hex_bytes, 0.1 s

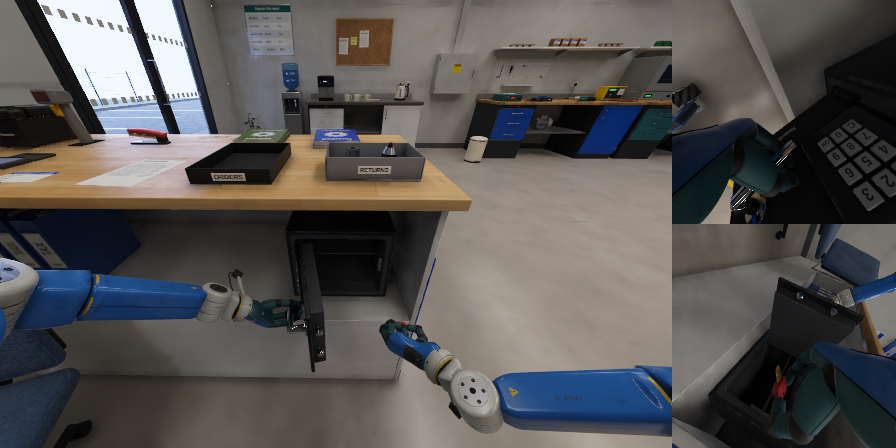R 169 529 356, 19 33 93, -98 0 20, 11, tips 17 27 107, 18 64 108, 6 44 67. L -113 548 418, 96 0 29, -2 -100 6, 7, tips 15 -36 125, 21 -58 125, 4 -58 125. Base. Head 0 32. Camera 1110, 0 53 85, 100 0 0

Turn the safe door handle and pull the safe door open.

79A8F687C82B7F881EE948008008008008008008008008008127FD7C98137A77EDF54800800800800800800800800800800800800800800
